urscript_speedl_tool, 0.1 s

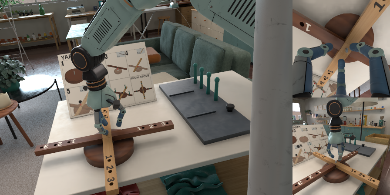R -164 425 624, 8 100 2, -98 8 -20, 43, tips 0 -30 147, 25 15 146, -25 15 146. Base. Camera 531, -4 47 88, 100 9 0

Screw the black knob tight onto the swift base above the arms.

speedl(in_tool([-0.023, -0.130, -0.029, 0.00, 0.00, 0.00]), a=5)
rq_move(177)
set_thumb([0.000, 0.000, 0.000])
set_index([0.000, 0.000, 0.000])
set_middle([0.000, 0.000, 0.000])
set_base([0.000, 0.000, 0.00])
